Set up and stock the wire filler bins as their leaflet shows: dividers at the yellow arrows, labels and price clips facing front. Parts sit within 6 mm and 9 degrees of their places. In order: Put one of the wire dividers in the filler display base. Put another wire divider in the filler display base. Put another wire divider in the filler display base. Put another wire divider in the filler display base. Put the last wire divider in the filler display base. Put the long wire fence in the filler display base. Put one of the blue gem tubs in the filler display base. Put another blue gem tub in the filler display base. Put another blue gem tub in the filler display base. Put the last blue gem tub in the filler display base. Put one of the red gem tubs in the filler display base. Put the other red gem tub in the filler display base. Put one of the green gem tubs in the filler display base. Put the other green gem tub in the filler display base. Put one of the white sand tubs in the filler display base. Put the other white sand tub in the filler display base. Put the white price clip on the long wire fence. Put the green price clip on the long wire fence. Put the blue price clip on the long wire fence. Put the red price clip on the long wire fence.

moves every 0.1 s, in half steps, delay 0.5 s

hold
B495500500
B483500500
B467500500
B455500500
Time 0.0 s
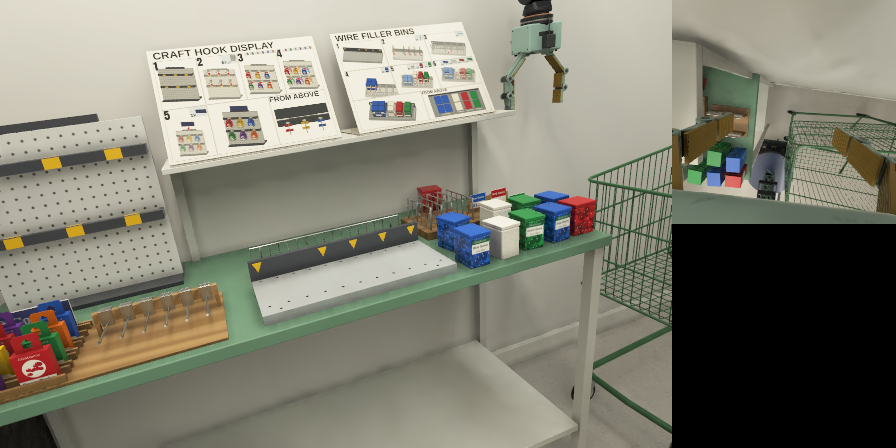C518 R654534587500600500595500531176e680381494

B451500500
B456500500
B468499500
B485499500
hold
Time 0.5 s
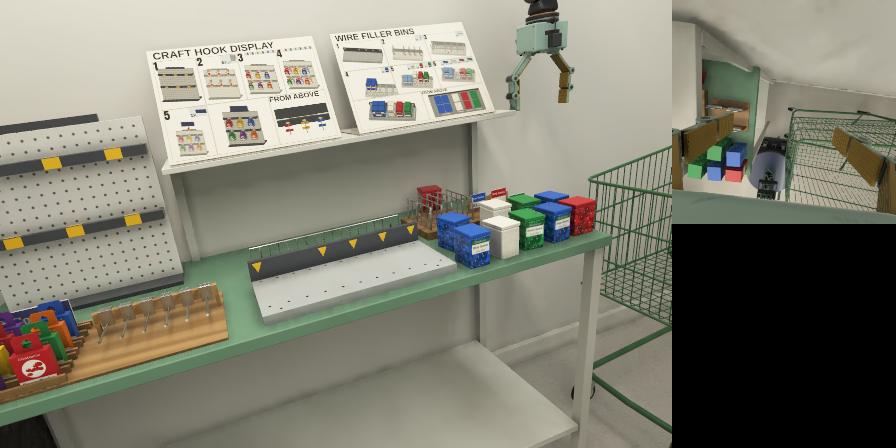C518 R657534579500600499595500531176e682381488

hold
hold
hold
hold
hold
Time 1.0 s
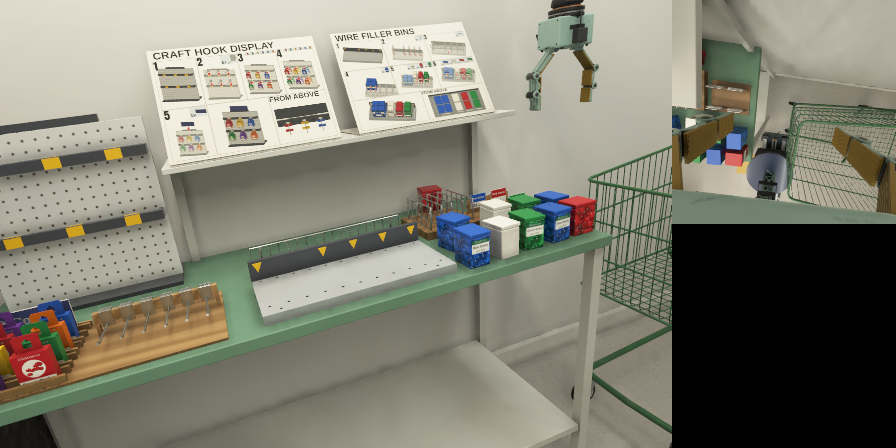C518 R663533563500600501595500531176e688381469

hold
R498504481500500500460
R493510462500500500460
R478518433503500500460
R460526414505500503500
R432534411506500513500
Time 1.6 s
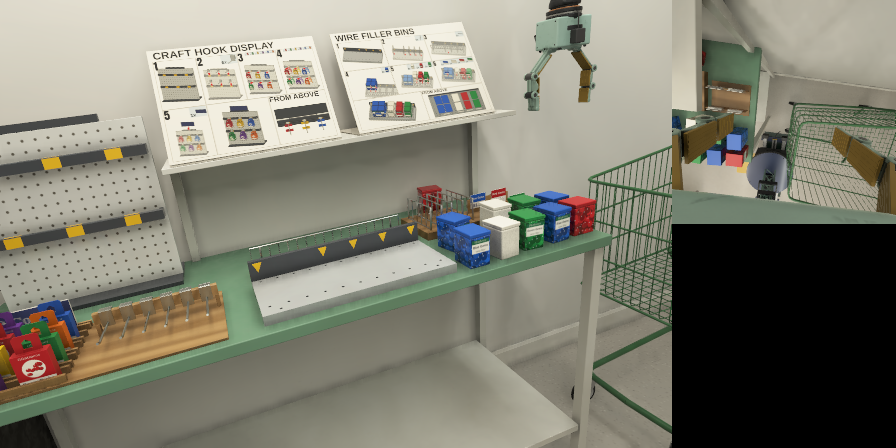C518 R662534564500600500595500531176e688381471

R408536425507502525500
R391536449508500529460
R379534466511500530460
R375532477513500526460
R374532480513500523460
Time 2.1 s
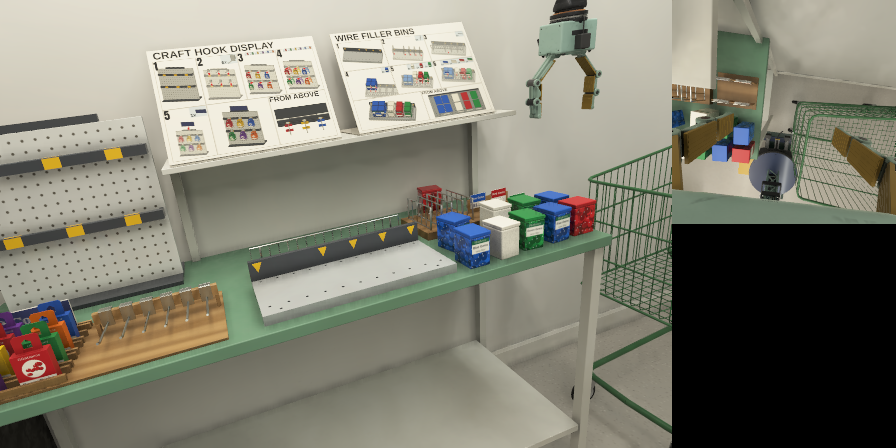C518 R656538549499600503595500531176e686377464

R374532480515498519460
R373532481517498515460
R373532481519498511460
R378528482519498508460
R396522485518498506460
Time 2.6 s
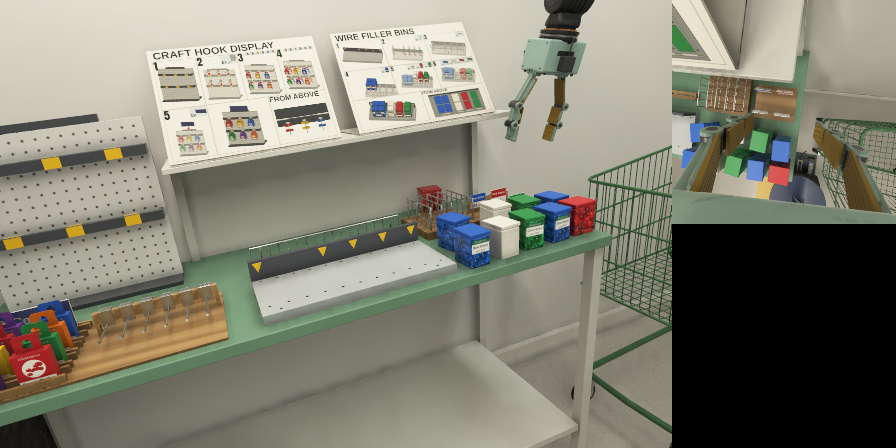C518 R627548538479597514594516531110e678375457

R413516487515500503471
R427508492511500501500
R429508495510500500500
R433508497510500500500
R428508493512500498500
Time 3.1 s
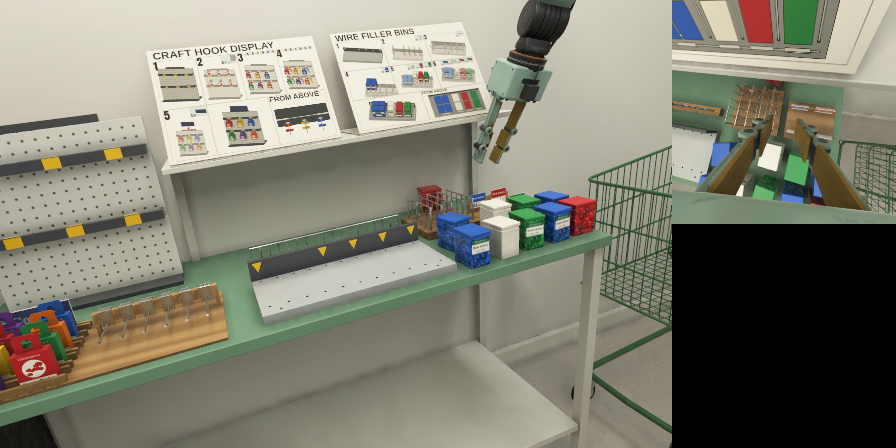C518 R596557532472592528592518535038e660380456

R412514488515500496500
R395520486518500494500
R385526481519502492500
R388526484521504491500
R410530487518504494500
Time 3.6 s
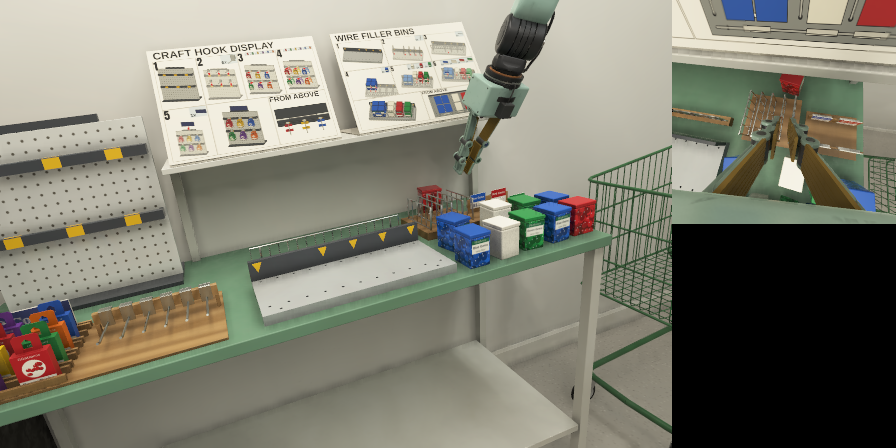C518 R577562529472588538592514536016e643386452

R442532495513502497500
R471524502
R485516504504500502500
R495508504
hold
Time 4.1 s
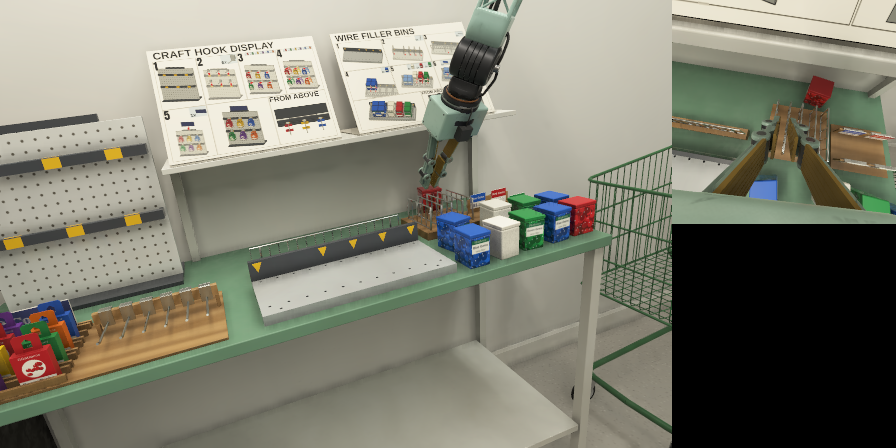C518 R553568525479584550593502536016e624395446

hold
hold
hold
hold
R500510503500502500500
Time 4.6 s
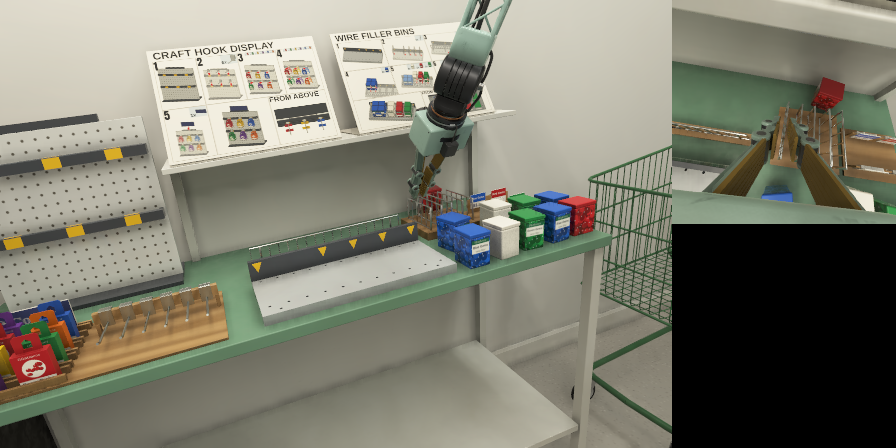C518 R547573525481582554594499535016e614402445

R501522507500504500500
R499534511500504500500
R499536511
R499534508500502500500
R499530506
R500520503
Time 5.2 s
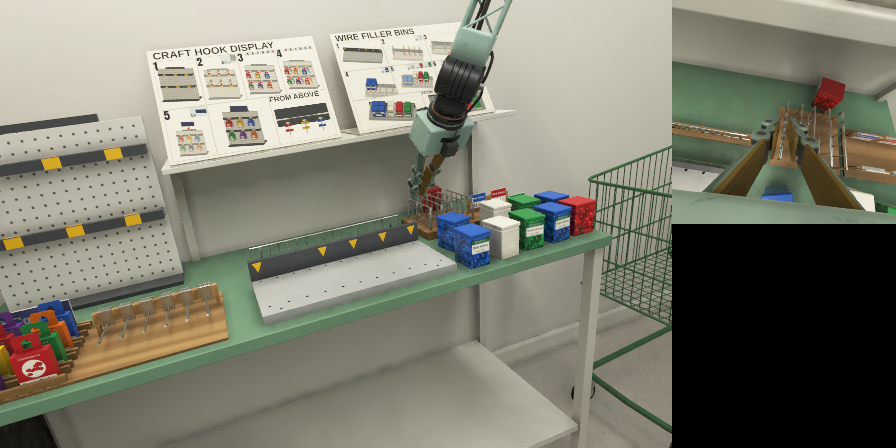C518 R548573525480582554594500534016e614403445

R501512502
R500506500
hold
hold
R500500500500500500484
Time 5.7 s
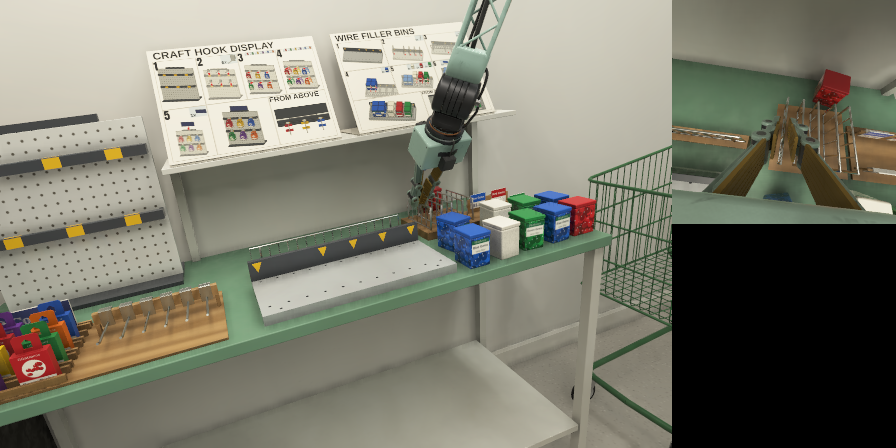C518 R547583528482582554595500532016e609410449

hold
hold
hold
hold
hold
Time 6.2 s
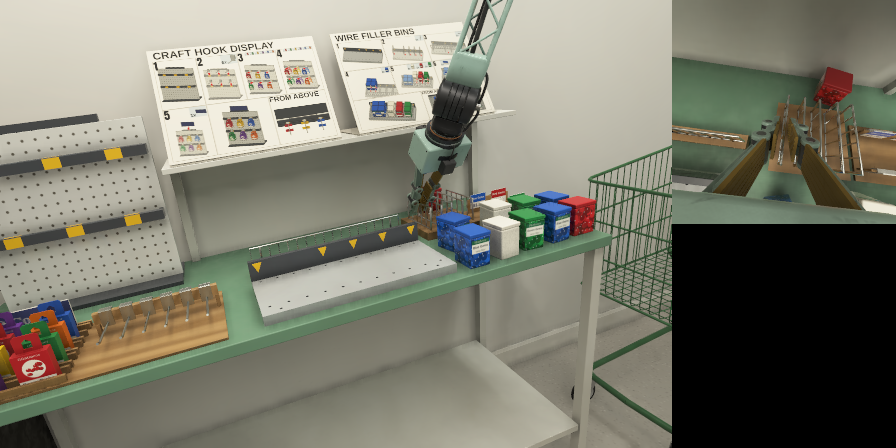C518 R547584528482582554595500532016e609411449

R500486500
R500474500
R500466500
R500466500
R500450500
R499428498
R488412489
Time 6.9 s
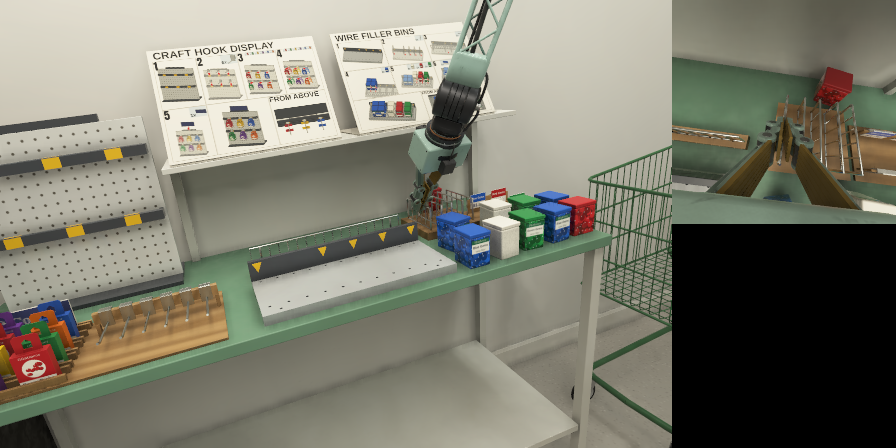C518 R547583528482582555595500532002e609410449

R471414477
R441442452
R416478429
R399500417
R397502416
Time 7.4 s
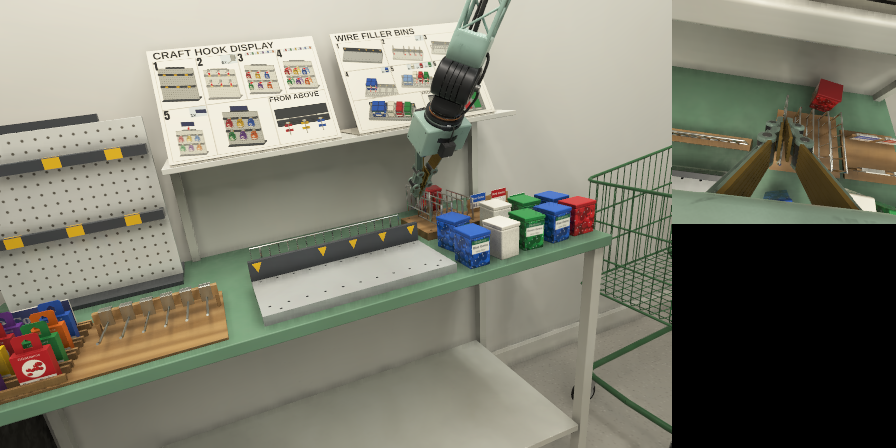C518 R547571528482582555595500532002e615402445

R399500414
R399500414
R397498416
R397498416
R397500416
